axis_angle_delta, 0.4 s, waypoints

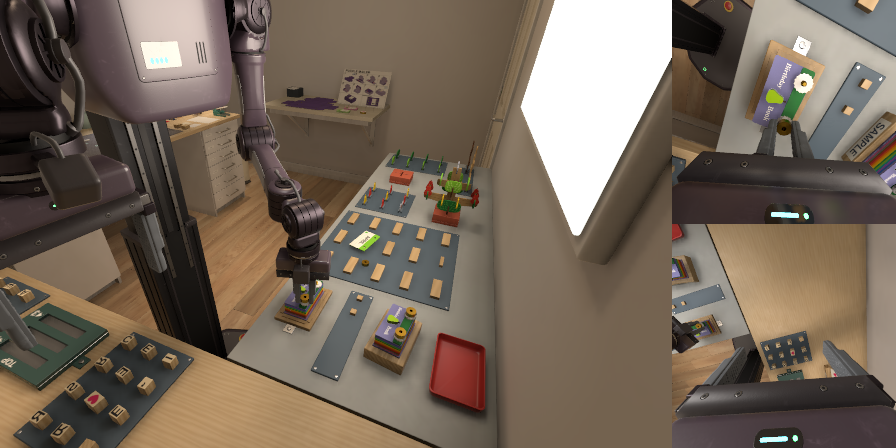R 399 -322 364, 0 0 -100, 0 -100 0, 110. L 380 28 62, 0 0 -100, 88 48 0, 20. Base. Camera 715 -398 595, -44 73 -53, 84 54 3

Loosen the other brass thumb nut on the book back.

right position: 0.0 0.0 0.0; rotation: -0.60 -0.80 -0.08 0.1
left position: 0.0 0.1 0.0; rotation: 0.00 0.00 1.00 55.0; gripper: 1.3
base: 0.0 0.0 0.0
